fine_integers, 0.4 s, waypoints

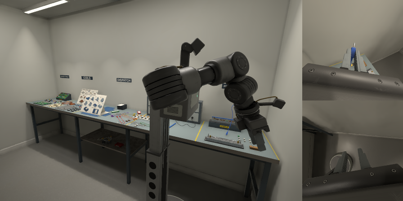R 435 -396 411, 38 20 -91, 34 -94 -6, 30. L 456 742 538, 81 -45 -39, -51 -85 -8, 11. Base. Camera 320 -976 659, -46 86 -21, 88 47 1
43512,-39577,41051,-29008,-4841,-6227,2957,45565,74243,53797,23351,-7130,15831,1074,0,0,0

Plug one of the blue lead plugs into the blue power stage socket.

43483,-39600,41026,-29007,-4842,-6228,2957,47286,63636,65150,19639,-8291,15832,0,-4,0,0
